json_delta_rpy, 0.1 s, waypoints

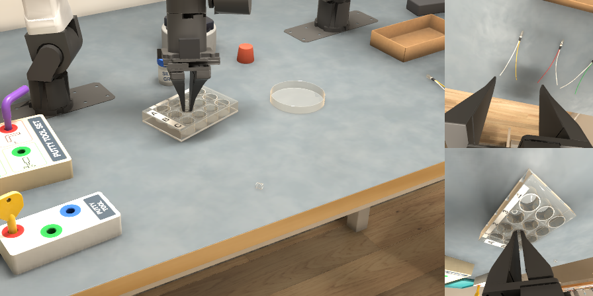R 213 -140 824, 27 -15 -95, 47 88 0, 7. L 398 295 912, -3 -1 -100, 4 100 -1, 75. Camera 1064 -676 1386, -69 49 -54, 57 82 2

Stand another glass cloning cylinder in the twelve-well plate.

{"right": {"position": {"x": 0.2, "y": 0.2, "z": 0.6}, "rotation": {"roll": 0.5, "pitch": -0.4, "yaw": 0.0}, "grip": 0.08}, "left": {"position": {"x": 0.0, "y": -0.3, "z": -0.1}, "rotation": {"roll": 0.0, "pitch": 0.0, "yaw": -0.1}}}
